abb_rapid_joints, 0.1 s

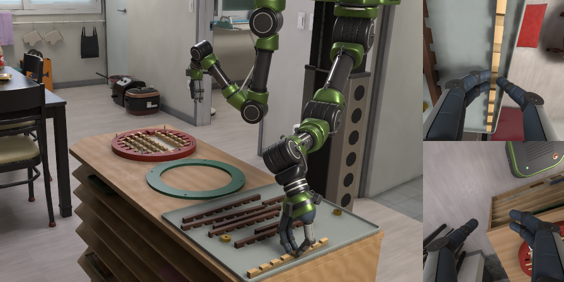R joints 56 -2 141 -31 -108 -149, 219 -520 969, 0 0 -100, 27 96 0, 54, tips 0 -36 145, 12 35 147, -12 35 147. L joints 26 48 47 -37 -78 -112, 659 580 872, 0 0 -100, -3 100 0, 9, tips 0 13 146, 12 -12 147, -12 -12 147. Torso joints 591. Base. Camera 1505 1356 1527, -56 -76 -32, -81 59 3
T_ROB_R: MoveAbsJ [56.1,-1.6,141.0,-30.8,-108.2,-148.5], vmax, fine, tool0;
T_ROB_R: g_MoveTo 53.8;
T_ROB_R: Set_thumb [0.0,-35.7,145.4];
T_ROB_R: Set_index [11.5,35.3,146.9];
T_ROB_R: Set_middle [-11.5,35.3,146.9];
T_ROB_L: MoveAbsJ [26.5,47.6,46.8,-36.6,-77.7,-112.1], vmax, fine, tool0;
T_ROB_L: g_MoveTo 8.5;
T_ROB_L: Set_thumb [0.0,13.4,145.6];
T_ROB_L: Set_index [11.5,-12.2,147.0];
T_ROB_L: Set_middle [-11.5,-12.1,146.9];
Set_torso [590.6];
Set_base [0.0,0.0,0.0];

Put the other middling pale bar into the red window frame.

T_ROB_R: g_MoveTo 53.6;
T_ROB_R: Set_thumb [0.0,-35.6,145.1];
T_ROB_R: Set_index [11.5,35.1,146.1];
T_ROB_R: Set_middle [-11.5,35.1,146.1];
T_ROB_L: MoveAbsJ [26.0,47.0,47.9,-36.6,-78.4,-112.0], vmax, fine, tool0;
T_ROB_L: g_MoveTo 8.3;
T_ROB_L: Set_thumb [0.0,12.8,144.8];
T_ROB_L: Set_index [11.5,-12.0,146.2];
T_ROB_L: Set_middle [-11.5,-12.0,146.9];
